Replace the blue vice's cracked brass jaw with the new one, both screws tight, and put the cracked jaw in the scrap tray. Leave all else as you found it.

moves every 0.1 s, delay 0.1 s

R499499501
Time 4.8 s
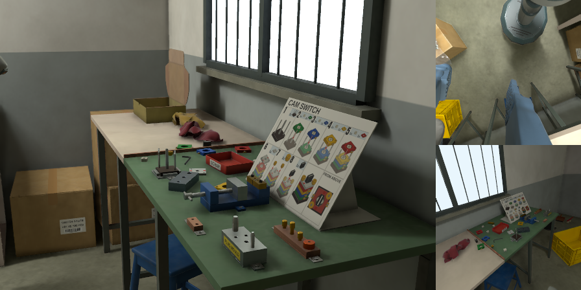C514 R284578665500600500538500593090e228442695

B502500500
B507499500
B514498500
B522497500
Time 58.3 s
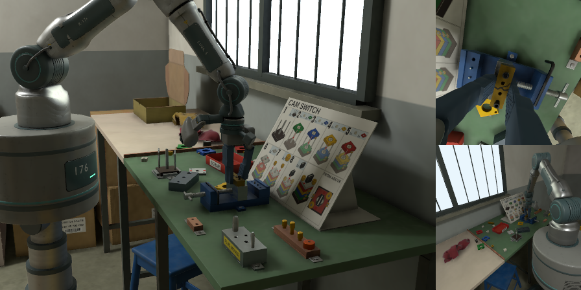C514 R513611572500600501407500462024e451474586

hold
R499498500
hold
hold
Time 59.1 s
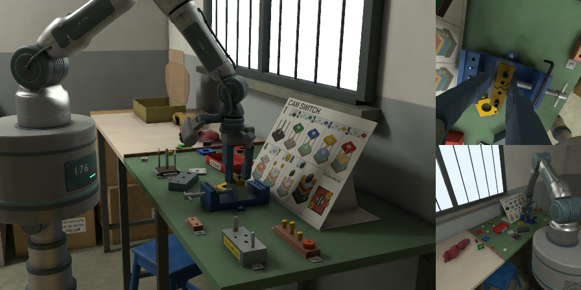C514 R512611572500600501407500462034e450473586

R498477502
R497474506500501500500
R494480517500504500500
R490489531500507500500
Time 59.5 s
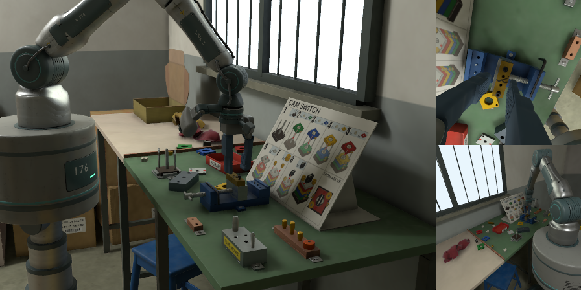C514 R511602573500600501407500464034e446467589

R486494547501511500500
R484495558501514500500
R485496563501515501500
R489497565501516501500
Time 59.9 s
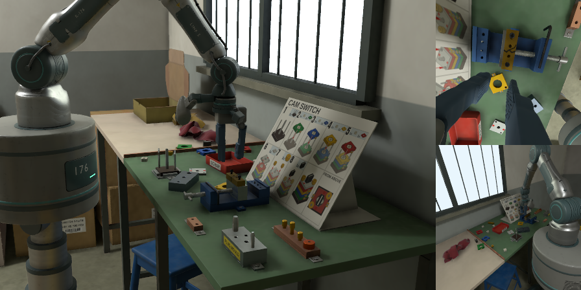C514 R506600594500600501402500480034e443462601

R496499566502519500500
R503501566503521500500
R511504564503522500500
R518506562503523500500
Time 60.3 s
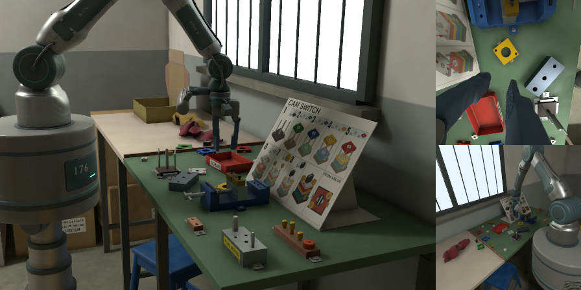C514 R505600622500600503400500508034e443463615

R525508559504524499500
R530509556504524498500
R535510552503523498500
R540512549503521499500
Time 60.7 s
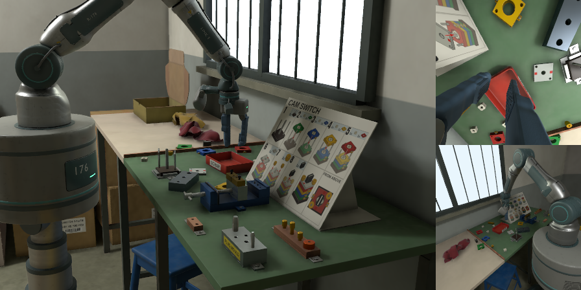C514 R515604646502600506409500541034e449472627

R545514542502519499500
R548515535502517498500
R547514527501515498500
R543513520501512499500
